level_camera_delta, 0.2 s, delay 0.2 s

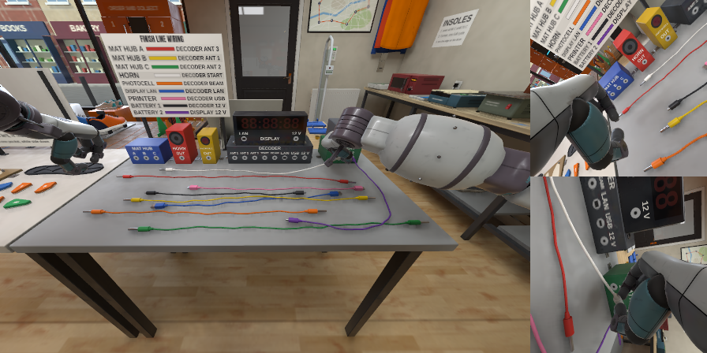R 299 314 614, 61 73 30, -38 -7 92, 0, tips 24 44 133, 27 72 135, 9 56 79. L -496 247 432, -26 96 10, -1 10 -100, 5, tips 24 -40 133, 26 -77 135, 9 -54 93. Base. Head 0 33. Camera 396, 0 55 84, 100 0 0

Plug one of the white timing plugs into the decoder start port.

R452480491498465499499t502514493i503487493m500500500 L500500500500500500501t500501500i500500500m500500500 B500500500
